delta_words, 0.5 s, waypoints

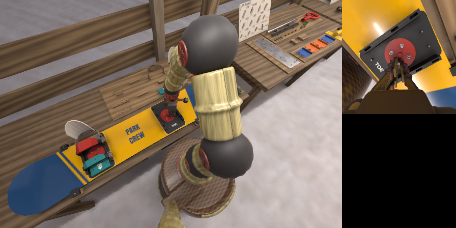R 6 809 440, 0 100 0, -3 0 100, 6. Base. Camera 867, 0 88 48, 100 0 0

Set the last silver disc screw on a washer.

R down 4 near 2 tipaway 0 close 6 B500500500
